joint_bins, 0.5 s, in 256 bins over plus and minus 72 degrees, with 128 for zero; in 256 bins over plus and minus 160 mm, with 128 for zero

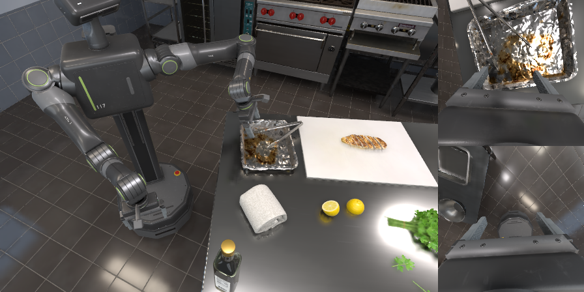R joints 54 -17 64 -5 -116 22, 600 9 31, 0 0 -100, 0 -100 0, 110. L joints -5 90 123 67 -93 83, 367 527 107, 8 36 -93, 78 -61 -17, 100. Torso joints 726. Camera 1060 115 834, -64 23 -73, 35 94 -1

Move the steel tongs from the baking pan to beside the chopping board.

128 128 128 128 128 128 255 131 123 118 113 120 150 232 128
